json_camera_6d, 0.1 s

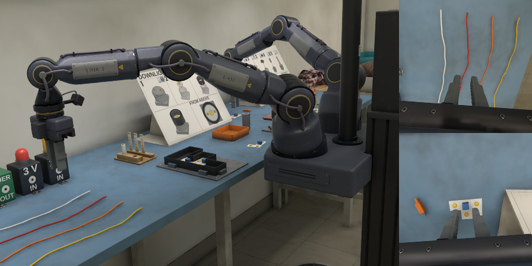R 165 -129 2015, 6 96 26, -54 25 -81, 24. L -343 77 1066, 6 96 27, 78 12 -61, 18. Base. Camera 486, -6 -96 -27
{"right": {"position": [0.165, -0.129, 2.015], "rotation": [0.843, 0.093, -0.530, -0.535, 0.253, -0.806], "gripper": 0.024}, "left": {"position": [-0.343, 0.077, 1.066], "rotation": [0.622, -0.247, 0.743, 0.780, 0.122, -0.613], "gripper": 0.018}, "base": [0.000, 0.000, 0.000]}

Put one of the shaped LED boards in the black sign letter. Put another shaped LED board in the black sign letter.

{"right": {"position": [0.165, -0.126, 2.016], "rotation": [0.842, 0.096, -0.531, -0.536, 0.255, -0.804], "gripper": 0.024}, "left": {"position": [-0.343, 0.077, 1.066], "rotation": [0.622, -0.247, 0.743, 0.780, 0.121, -0.613], "gripper": 0.018}, "base": [0.000, 0.000, 0.000]}
